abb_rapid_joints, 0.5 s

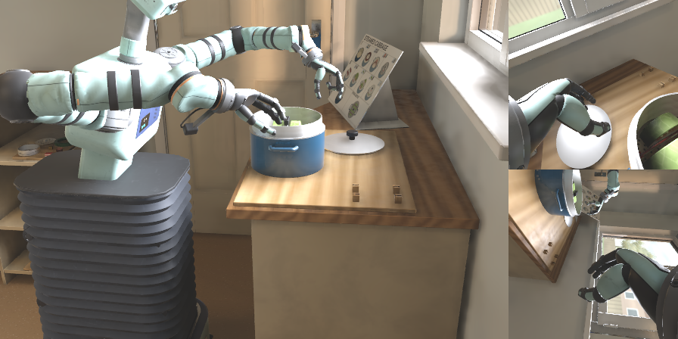R joints 97 122 -76 122 154 -27 -83, 518 -337 265, 76 0 -64, 22 94 26, 31, tips 13 18 105, 18 61 105, 3 62 106. L joints 91 81 -61 104 103 -60 74, 612 199 187, 0 -46 -89, -100 1 0, 28, tips 13 -11 104, 13 -67 105, 6 -37 62. Torso joints 132. Base. Camera 648 -1375 589, -15 92 -37, 99 15 -3
T_ROB_R: MoveAbsJ [97.5,122.3,-76.0,122.5,153.5,-26.8,-82.7], vmax, fine, tool0;
T_ROB_R: g_MoveTo 30.6;
T_ROB_R: Set_thumb [12.7,18.1,104.5];
T_ROB_R: Set_index [17.6,61.0,105.4];
T_ROB_R: Set_middle [3.0,61.6,105.6];
T_ROB_L: MoveAbsJ [91.0,80.6,-61.1,104.0,103.5,-60.4,74.4], vmax, fine, tool0;
T_ROB_L: g_MoveTo 28.2;
T_ROB_L: Set_thumb [12.7,-11.2,104.4];
T_ROB_L: Set_index [12.8,-67.5,105.2];
T_ROB_L: Set_middle [5.6,-36.7,61.8];
Set_torso [131.8];
Set_base [0.0,0.0,0.0];

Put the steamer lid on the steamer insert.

T_ROB_R: Set_thumb [12.0,18.4,104.6];
T_ROB_R: Set_index [17.5,60.8,105.4];
T_ROB_L: MoveAbsJ [69.5,73.0,-49.2,79.7,128.7,-44.8,33.3], vmax, fine, tool0;
T_ROB_L: g_MoveTo 32.1;
T_ROB_L: Set_thumb [12.7,-8.4,104.5];
T_ROB_L: Set_index [12.9,-69.3,105.2];
T_ROB_L: Set_middle [5.7,-36.7,62.5];
Set_base [-0.2,-0.2,0.0];
